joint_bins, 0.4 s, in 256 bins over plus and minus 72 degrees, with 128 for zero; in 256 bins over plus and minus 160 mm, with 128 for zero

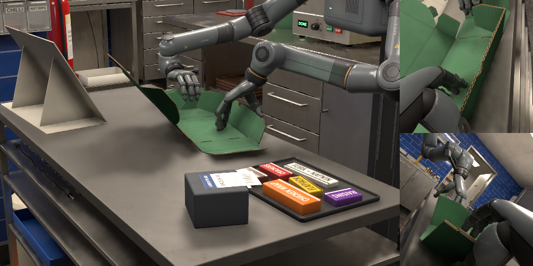R joints 29 41 -23 61 124 -83 -97, 545 -197 878, 0 62 -79, 0 79 62, 51, tips 17 12 123, 27 80 125, 6 80 125, -16 80 121. L joints 17 34 -48 115 23 -72 25, 472 56 867, -11 9 -99, -81 56 14, 96, tips 17 13 122, 29 -106 124, 6 -107 125, -18 -107 121. Torso joints 729. Base. Camera 1138 1727 1404, -29 -91 -30, -95 31 -1

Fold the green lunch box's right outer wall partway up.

125 130 127 145 125 137 139 131 129 129 128 128 128 128 128 128 128 128 128 128 128 128 128 128 128 128 128 255 128 128 128 128 128 128 128 127 127 128 128 128 128 128 128 128
